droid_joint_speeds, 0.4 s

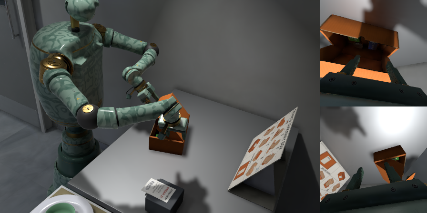R joints 81 44 -70 72 125 -94 -30, 588 -251 196, 13 43 -89, -99 14 -7, 60. L joints 80 18 -96 119 71 -119 141, 454 24 148, 68 0 -73, 0 100 0, 76. Torso joints 385. Base. Camera 675 -1262 980, -13 83 -54, 98 20 6

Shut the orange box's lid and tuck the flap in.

[0.02, -0.01, 0.01, -0.03, 0.02, -0.03, 0.00, 0.46, 0.08, 0.02, 0.13, -0.06, 0.24, 0.07, -0.16, 0.31, 0.000, 0.000, 0.000, 0.000]
